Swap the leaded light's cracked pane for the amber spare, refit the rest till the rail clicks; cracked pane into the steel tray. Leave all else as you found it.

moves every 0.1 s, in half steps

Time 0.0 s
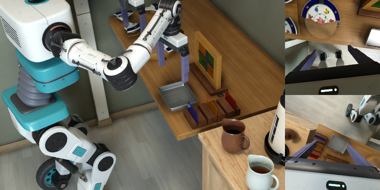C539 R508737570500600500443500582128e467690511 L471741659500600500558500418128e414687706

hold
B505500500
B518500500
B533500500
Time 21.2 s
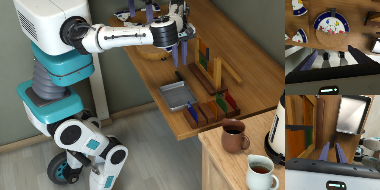C539 R518764625500600500405500468026e502683554 L478741679500600500557500418128e421688726

R539404480
R551412473
R563420469e492476492
R570430466e494478498
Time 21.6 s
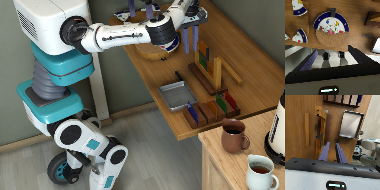C539 R530745619500600501405500468026e500679550 L478741679500600500557500418128e421688726

R578444462e498486504
R584462460e503492512
R572486464
R551514473
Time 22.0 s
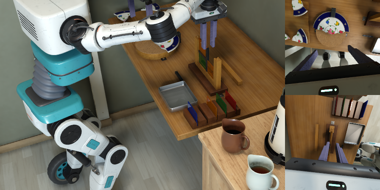C539 R546738611499600500405499468026e500677552 L478742679500600500557500418128e421688726

R529542487
R512564495
R502578498
R500582500e504524496
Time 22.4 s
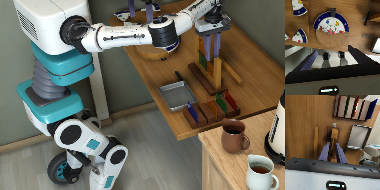C539 R549753610500600500405500468026e501682552 L478741679500600500557500418128e421688726

R500578502e504522500
R500566502e504520502
R500544500e502514500
R500518500e500502500
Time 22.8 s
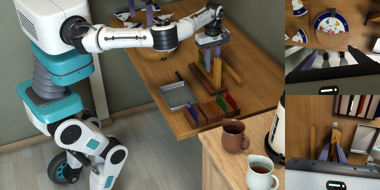C539 R549765610500600500405500468026e502686552 L478741679500600500557500418128e421688726

Re500500500
hold
hold
R500500498500500500474
hold
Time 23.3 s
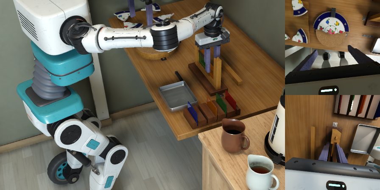C539 R549765610500600500405500468026e502686552 L478741679500600500557500418128e421688726

R500500500
hold
hold
hold
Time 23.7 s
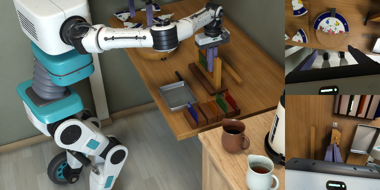C539 R549765610500600500405500468003e502686552 L478741679500600500557500418128e421688726

R500480500
R500446500
R500416500
R500398500
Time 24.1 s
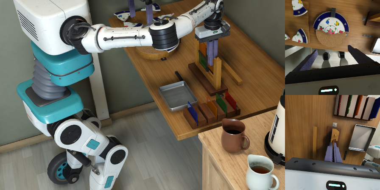C539 R549755610500600500405500468003e502683551 L478741679500600500557500418128e421688726

R500394500e492460506
R498394502e493456512
R492394496496508500500e491460510
R481396489494520498500e488460507
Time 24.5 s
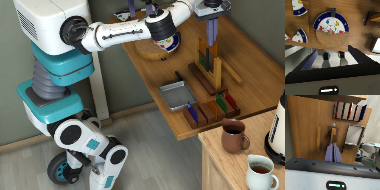C539 R548731610500600500405500470003e500674553 L478741679500600500557500418128e421688726

R463410476490536495500
R440434463484550493500
R426470454481558489500
R417506450483562487500
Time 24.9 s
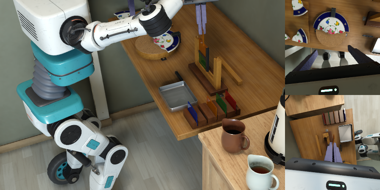C539 R536716602505599488400506504003e495669548 L478741679500600500557500418128e421688726

R422536452485562487500e482510455
R430560457485562485500
R440578463485562483500
R452590468485560479500
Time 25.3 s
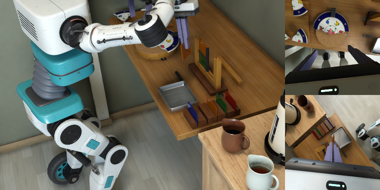C539 R521728593510596473415522548003e492673539 L478741679500600500557500418128e421688726

R463594476487560477500
R471596481489560475500e513512511
R479600485491556470500e517508525
R487602487490552468500
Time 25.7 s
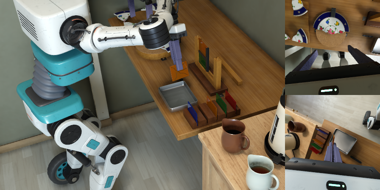C539 R514750588514590459450542575003e496676543 L478741679500600500557500418128e421688726

R492594490495542476500
R496580496499526486500
R498554498500512494500
R498522500
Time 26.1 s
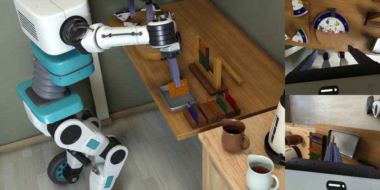C539 R513767587515586452473550582003e500681549 L478741679500600500557500418128e421688726

R500504502
hold
hold
R500520500
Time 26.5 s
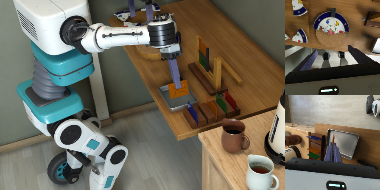C539 R513768587515587453473550582003e500681549 L478741679500600500557500418128e421688726

R500540500500500498500e508528504
R500538500e508534502
R500524500e504522500
R500512500
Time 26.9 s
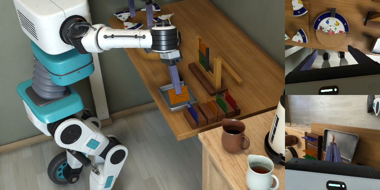C539 R513775587516586452473550582003e502686550 L478741679500600500557500418128e421688726

hold
hold
R500500500500500500523
hold
hold
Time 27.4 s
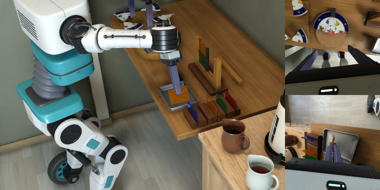C539 R513775587516586452473550582015e502687551 L478742679500600500557500418128e421688726

hold
hold
hold
R497502510
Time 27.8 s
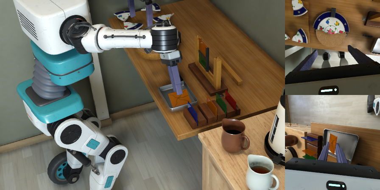C539 R513775587516586452473550582026e502687550 L478741679500600500557500418128e421688726

R491506526
R488510537
R486510541
R490494531
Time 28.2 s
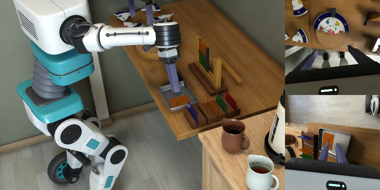C539 R510777594516586452474551582026e505687559 L478741679500600500557500418128e421688726

R497468514
R502444498502492506500
R509428490505478514500
R517430481507464522500e471476433
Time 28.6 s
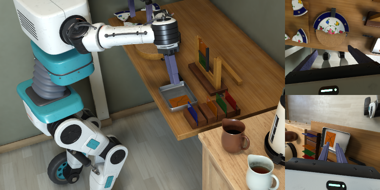C539 R511766595515588455465547581026e503683554 L478741679500600500557500418128e421688726

R527444473509454528500
R534460464509448530500
R542470458509444528500
R546480456509442524500
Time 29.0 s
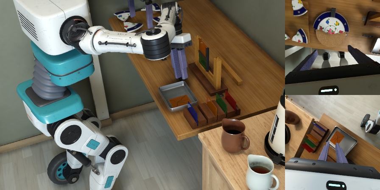C539 R518756587511594468428530563026e494685536 L478741679500600500557500418128e421688726

R546488454511442521500
R546494452513442521500
R548500452513440519500
R548506454513438515500
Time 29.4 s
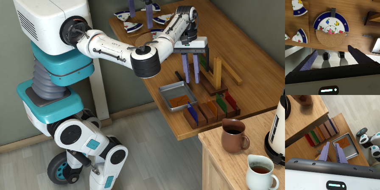C539 R527754578506598480406513532026e486692525 L478741679500600500557500418128e421688726

R546510454515438513500
R546516454515440511500
R544524456514442509500
R538532462512452505500
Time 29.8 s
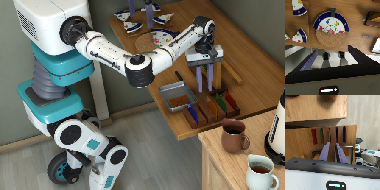C539 R538758566501600496402500482026e481696520 L478741679500600500557500418128e421688726

R530540468508468502500
R521534479504482500500
R510516492
hold
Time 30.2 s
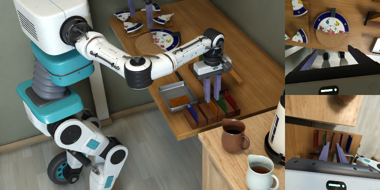C539 R543765562500600501406500467026e481697520 L478741679500600500557500418128e421688726

hold
hold
R500518500
R500534500
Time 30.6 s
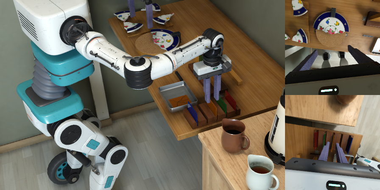C539 R543766562501600500406501467026e480697520 L478741679500600500557500418128e421688726

R500540500
R500536500
R500520500
R498506500
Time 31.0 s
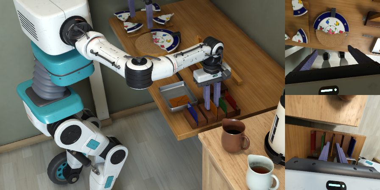C539 R543773562500600500406500467026e481697520 L478741679500600500557500418128e421688726

hold
R500500500
R500500500500500502474
R500500500
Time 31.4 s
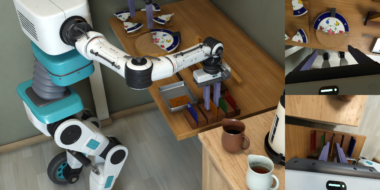C539 R543773562500600500406500467026e481697520 L478741679500600500557500418128e421688726

hold
hold
hold
hold
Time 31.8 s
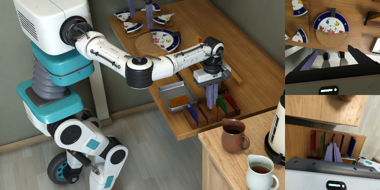C539 R543773562500600500406500467003e481697520 L478741679500600500557500418128e421688726

R500494500
R500464500
R502432502
R503410514498500498500
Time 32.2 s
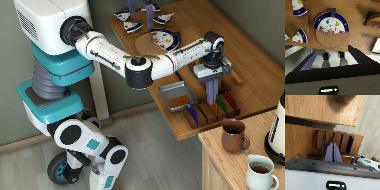C539 R543766562500600500406500467003e481697520 L478741679500600500557500418128e421688726

R503402528
R506408548494502500500
R507418566494502500500e540454546
R510430580494500498500e541446554
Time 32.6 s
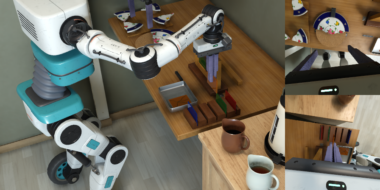C539 R544748570501600497405500468003e487690526 L478741679500600500557500418128e421688726

R510438588494500498500
R511450596494500498500
R511458600496500498500
R511468600496500498500
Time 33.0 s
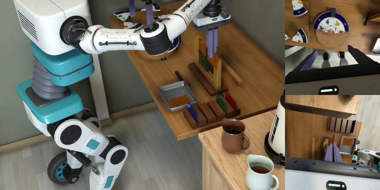C539 R547733593502600492405499468003e496679543 L478741679500600500557500418128e421688726

R511480596496500498500
R510496578
R507508552500500498500
R503508524
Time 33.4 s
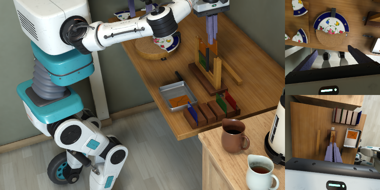C539 R549732610502599489405499468003e502675558 L478741679500600500557500418128e421688726

hold
R500500500
hold
hold
R500506498
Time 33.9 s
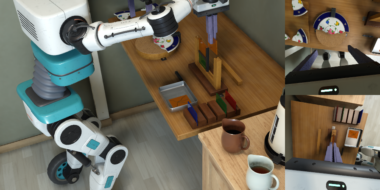C539 R549732610503599490405500468003e502675558 L478741679500600500557500418128e421688726

R500512498
R500516500e498500494
R498514500
R498508504
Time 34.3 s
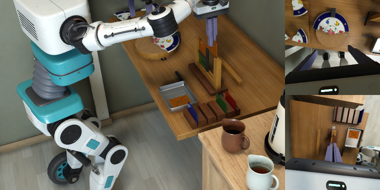C539 R549735610503599490405500468003e502676557 L478741679500600500557500418128e421688726

R498504508502498500500
R498504504508498502500
R500508500514500503500
R500512498514500505500
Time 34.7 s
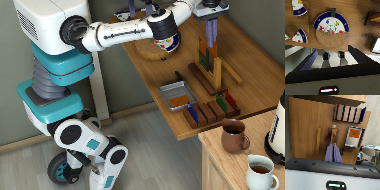C539 R549736611502600493405500467003e501677555 L478741679500600500557500418128e421688726

R502514498510500503500
R502510498506500502500
R500502500
hold
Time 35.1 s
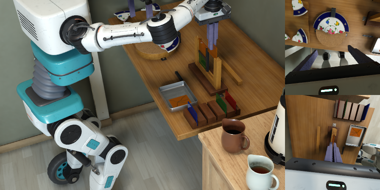C539 R549739610500600500405500467003e501679553 L478741679500600500557500418128e421688726

hold
R500530500
R500564500
R500582500
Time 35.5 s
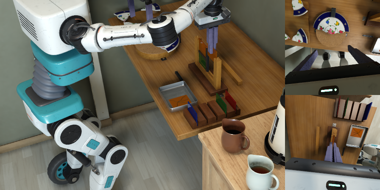C539 R549745610500600500405500467003e501682552 L478741679500600500557500418128e421688726

R502584500e504522498
R500576500
R500564500
R500546500
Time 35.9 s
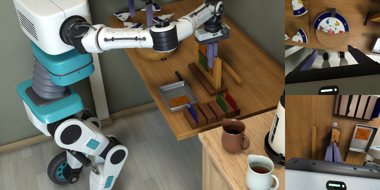C539 R549762610500600500405500467003e502687552 L478741679500600500557500418128e421688726

R500526500
R500510500
R500504500
hold
hold
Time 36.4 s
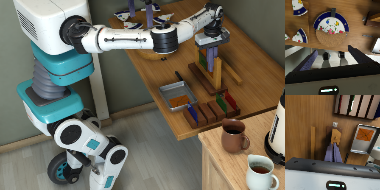C539 R549765610500600500405500467003e503688552 L478741679500600500557500418128e421688726

R500500500
hold
hold
hold
R500500500500500500525
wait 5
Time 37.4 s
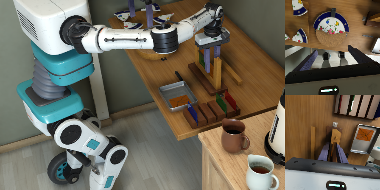C539 R549765610500600500405500467028e503688552 L478741679500600500557500418128e421688726

R500486500
R500448500
R500410500
R500388500
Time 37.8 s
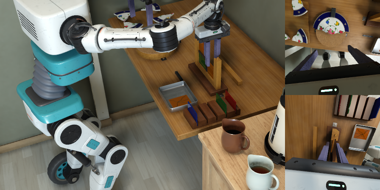C539 R549758610500600500405500467028e502685551 L478741679500600500557500418128e421688726

R494392502e497460510
R480422509e494464506
R461460520
R434496533
